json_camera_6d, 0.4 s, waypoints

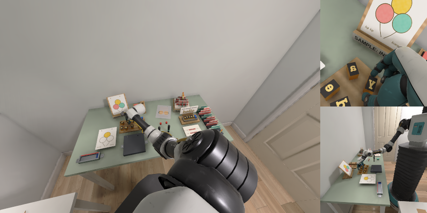R -265 119 877, -27 80 53, -55 -58 60, 20, tips 15 22 124, 16 71 126, 6 43 75, -10 40 66, -22 40 59. Base. Head -51 44. Camera 1531, 0 -72 -70
{"arm": {"position": [-0.265, 0.119, 0.877], "rotation": [-0.791, 0.130, -0.598, -0.549, -0.583, 0.599], "gripper": 0.020, "thumb": [0.015, 0.022, 0.124], "index": [0.016, 0.071, 0.126], "middle": [0.006, 0.043, 0.075], "ring": [-0.010, 0.040, 0.066], "little": [-0.022, 0.040, 0.059]}, "base": [0.000, 0.000, 0.000], "head": [-0.889, 0.767]}

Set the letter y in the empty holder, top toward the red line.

{"arm": {"position": [-0.265, 0.120, 0.879], "rotation": [-0.790, 0.130, -0.599, -0.549, -0.584, 0.598], "gripper": 0.016, "thumb": [0.015, 0.027, 0.125], "index": [0.015, 0.066, 0.126], "middle": [0.006, 0.043, 0.075], "ring": [-0.010, 0.040, 0.067], "little": [-0.021, 0.040, 0.060]}, "base": [0.000, 0.000, 0.000], "head": [-0.888, 0.767]}
